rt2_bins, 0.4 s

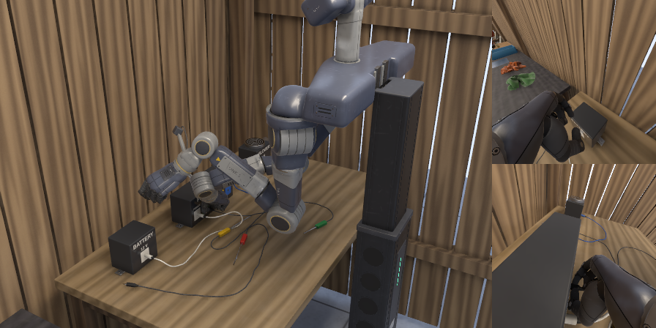R 517 -34 33, 37 -8 -93, -16 -99 2, 0, tips 15 36 106, 18 56 109, 7 45 63, -10 43 56, -22 42 51. L 499 260 242, 43 -20 -88, -42 -91 0, 12, tips 18 -28 106, 18 -66 108, 6 -44 74, -9 -40 66, -21 -39 60. Base. Camera -474 1344 1048, 47 -77 -44, -86 -51 -1

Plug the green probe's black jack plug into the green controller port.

0 123 128 126 128 112 136 254 128 128 128 128 128 128 128 128 128 128 128 128 128 128 128 128 128 128 128 128 128 223 128 128 128 128 128 128 128 128 128 128 128 128 128 128 128 128 128 128
